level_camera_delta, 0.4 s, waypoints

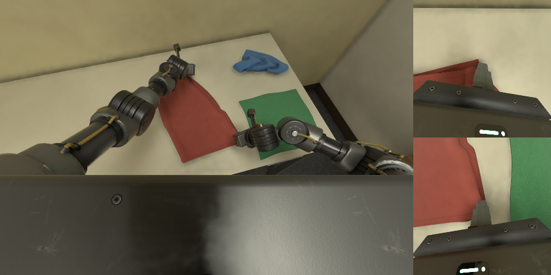R 142 692 322, -21 87 46, 91 0 41, 0. L -103 678 675, 6 74 67, 100 0 -9, 0. Base. Head 0 66. Camera 877, 0 91 41, 100 0 0

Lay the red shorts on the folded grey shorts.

R493465530500500500500 L505471487500500500500 B500500500 E501500
